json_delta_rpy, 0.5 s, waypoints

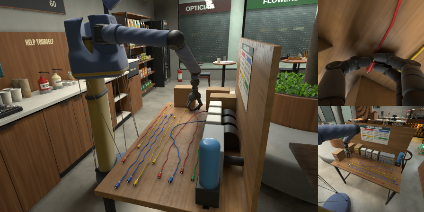R 768 -119 4, 0 6 -100, -96 -27 -2, 5, tips 0 -12 158, 15 16 157, -15 16 160. Base. Camera 543 -1743 637, -5 94 -34, 100 4 -5

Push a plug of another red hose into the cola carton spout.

{"arm": {"position": {"x": -0.1, "y": -0.6, "z": -3.1}, "rotation": {"roll": 0.2, "pitch": -0.1, "yaw": 0.0}, "grip": 0.09, "thumb": {"thumb_x": 0.0, "thumb_y": -10.0, "thumb_z": -0.1}, "index": {"index_x": 0.0, "index_y": 5.8, "index_z": 2.8}, "middle": {"middle_x": 0.0, "middle_y": 4.9, "middle_z": -0.1}}}
